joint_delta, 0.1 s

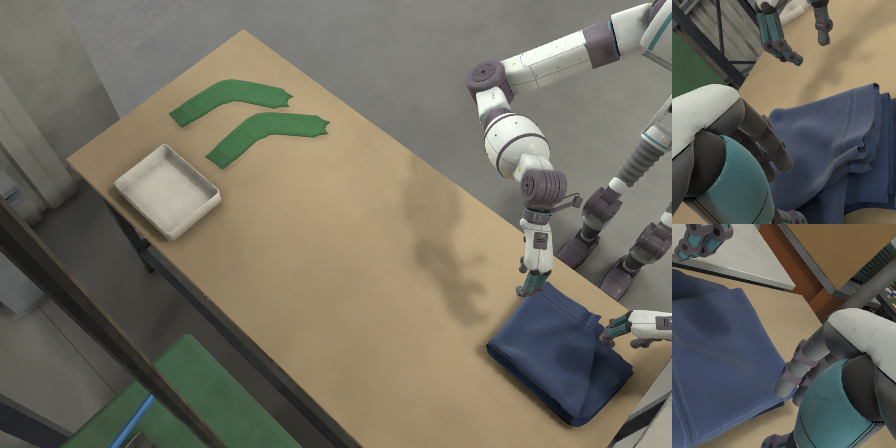R joints 75 41 -50 112 48 -67 14, 750 -90 154, 18 0 -98, 76 64 14, 40, tips 21 27 153, 30 88 155, 6 89 154. L joints 64 49 -35 110 74 -63 -20, 716 178 144, 16 -12 -98, -53 83 -18, 40, tips 21 -28 153, 30 -88 154, 6 -88 154. Torso joints 452. Base. Camera 1550 57 1677, -34 -35 -88, -69 72 -2

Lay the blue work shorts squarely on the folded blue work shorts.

R500500500500500500500499t500500500i500500500m500500501 L486500513488569510436501t500500500i500500500m500500500
